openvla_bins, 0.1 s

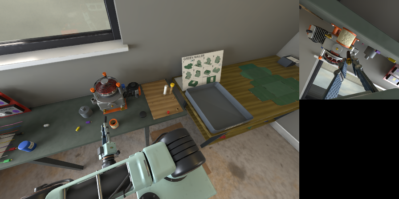R -294 181 703, -33 -77 54, -67 60 44, 18. Base. Camera 1537, 0 -61 -79

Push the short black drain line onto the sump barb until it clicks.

126 125 136 133 125 125 0 128 128 128
